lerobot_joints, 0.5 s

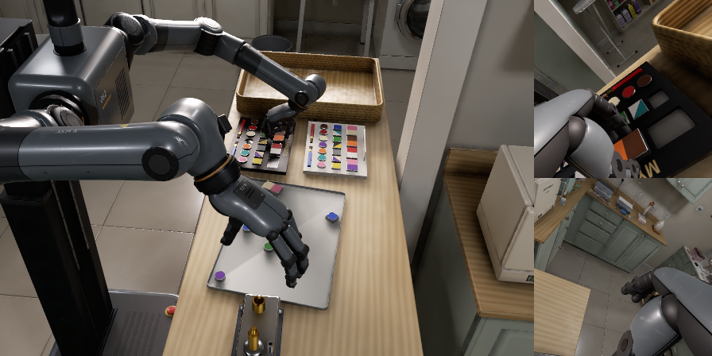R joints 40 123 -34 92 -71 63 -163, 503 -486 451, 0 0 -100, 94 -35 0, 96, tips 17 -13 122, 29 106 123, 6 107 125, -18 107 121. L joints 48 60 -64 74 88 -104 -160, 495 426 33, 4 4 -100, 100 -6 3, 30, tips 16 -22 124, 26 -69 125, 6 -70 124, -13 -42 58. Torso joints 695. Base. Camera 534 -1025 1033, -4 77 -63, 100 7 2
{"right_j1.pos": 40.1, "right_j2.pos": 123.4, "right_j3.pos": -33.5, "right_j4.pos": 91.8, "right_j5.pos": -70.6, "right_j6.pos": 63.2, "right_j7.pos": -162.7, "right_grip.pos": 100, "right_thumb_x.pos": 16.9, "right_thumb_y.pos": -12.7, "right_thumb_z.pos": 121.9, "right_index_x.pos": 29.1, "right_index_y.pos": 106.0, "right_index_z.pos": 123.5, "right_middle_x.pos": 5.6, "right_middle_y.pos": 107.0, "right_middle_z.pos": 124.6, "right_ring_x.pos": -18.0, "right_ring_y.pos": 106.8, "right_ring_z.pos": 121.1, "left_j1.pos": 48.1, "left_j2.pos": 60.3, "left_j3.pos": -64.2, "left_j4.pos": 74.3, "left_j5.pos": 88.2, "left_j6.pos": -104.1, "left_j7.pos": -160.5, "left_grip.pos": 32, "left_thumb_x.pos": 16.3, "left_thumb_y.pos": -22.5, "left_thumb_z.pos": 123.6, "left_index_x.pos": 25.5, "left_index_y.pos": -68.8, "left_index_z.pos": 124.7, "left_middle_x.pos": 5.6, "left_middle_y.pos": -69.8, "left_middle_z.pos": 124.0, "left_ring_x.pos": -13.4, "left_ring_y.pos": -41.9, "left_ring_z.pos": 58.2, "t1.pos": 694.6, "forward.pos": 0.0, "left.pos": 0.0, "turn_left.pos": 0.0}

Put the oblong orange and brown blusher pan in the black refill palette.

{"right_j1.pos": 40.0, "right_j2.pos": 123.3, "right_j3.pos": -33.4, "right_j4.pos": 91.8, "right_j5.pos": -70.7, "right_j6.pos": 63.2, "right_j7.pos": -162.6, "right_grip.pos": 100, "right_thumb_x.pos": 16.8, "right_thumb_y.pos": -12.7, "right_thumb_z.pos": 121.9, "right_index_x.pos": 29.1, "right_index_y.pos": 105.9, "right_index_z.pos": 123.5, "right_middle_x.pos": 5.6, "right_middle_y.pos": 107.0, "right_middle_z.pos": 124.6, "right_ring_x.pos": -18.0, "right_ring_y.pos": 106.8, "right_ring_z.pos": 121.1, "left_j1.pos": 47.5, "left_j2.pos": 60.4, "left_j3.pos": -63.6, "left_j4.pos": 73.7, "left_j5.pos": 89.2, "left_j6.pos": -103.7, "left_j7.pos": -161.8, "left_grip.pos": 33, "left_thumb_x.pos": 16.4, "left_thumb_y.pos": -21.3, "left_thumb_z.pos": 123.6, "left_index_x.pos": 25.5, "left_index_y.pos": -69.9, "left_index_z.pos": 124.6, "left_middle_x.pos": 5.6, "left_middle_y.pos": -71.2, "left_middle_z.pos": 124.1, "left_ring_x.pos": -13.2, "left_ring_y.pos": -41.2, "left_ring_z.pos": 58.8, "t1.pos": 694.6, "forward.pos": 0.0, "left.pos": 0.2, "turn_left.pos": 0.0}
